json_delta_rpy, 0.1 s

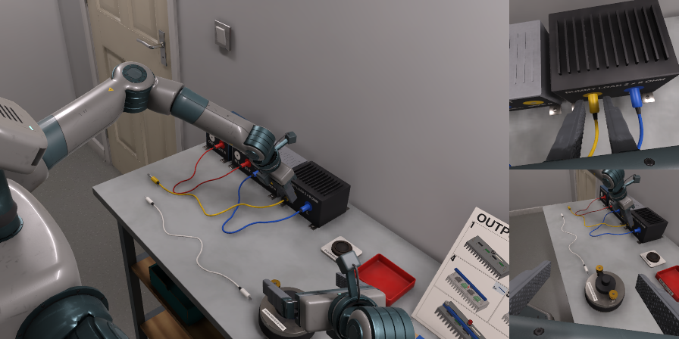R 451 -281 290, 32 78 -53, 89 -44 -10, 128. L 809 124 66, 49 1 -87, 1 -100 0, 27. Base. Camera -30 -678 974, 54 61 -58, 77 -64 3

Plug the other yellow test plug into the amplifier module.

{"left": {"position": {"x": -10.0, "y": 5.7, "z": 12.5}, "rotation": {"roll": 0.0, "pitch": 0.0, "yaw": 1.5}}}
